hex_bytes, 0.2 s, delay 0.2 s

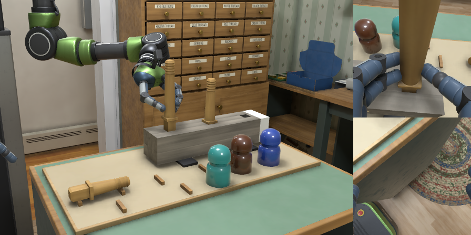R -371 350 702, 56 81 -13, -13 -7 -99, 126, tips 0 -75 146, 12 74 147, -12 74 147. L -18 278 932, 45 51 -73, -86 2 -51, 20, tips 0 18 144, 12 -19 147, -12 -19 146. Base. Camera 433, 0 32 95, 100 -2 0

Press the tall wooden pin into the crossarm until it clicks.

8008008008008008000008008008008008008008008008007CC80481D800800800F50800800800800800800800800800800800800
